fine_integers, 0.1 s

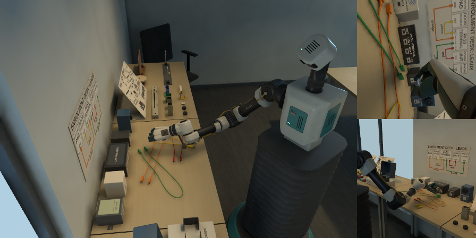R 521 -574 70, 22 -70 -67, 95 0 31, 4, tips 15 33 124, 16 60 125, 6 44 74, -10 40 66, -21 39 60. Base. Camera 1054 489 1048, -46 -68 -58, -82 57 -1
52111,-57390,6996,17617,15534,-4187,407,1486,3282,12407,1556,6016,12509,613,4362,7424,-967,4023,6624,-2119,3932,5952,0,0,0

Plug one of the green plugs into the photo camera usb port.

54211,-58344,5471,17559,15508,-4170,411,1443,3278,12422,1521,6058,12504,607,4329,7341,-1005,4023,6599,-2079,3935,5900,-2,-9,3
